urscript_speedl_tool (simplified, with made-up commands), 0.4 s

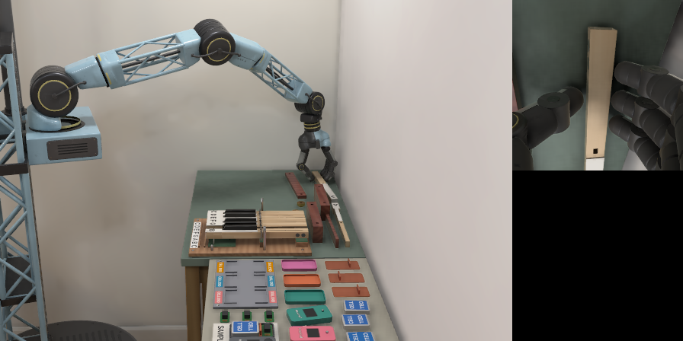R 232 805 2312, 15 99 2, 98 -15 15, 27, tips 0 -26 176, 30 24 178, 0 24 178, -30 24 178. Camera 833, 0 32 95, 100 0 0

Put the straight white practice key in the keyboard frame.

speedl(in_tool([0.000, 0.005, 0.007, 0.22, 0.01, 0.00]), a=5)
rq_move(209)
set_thumb([0.000, 0.000, 0.000])
set_index([0.000, 0.000, 0.000])
set_middle([0.000, 0.000, 0.000])
set_ring([0.000, 0.000, 0.000])
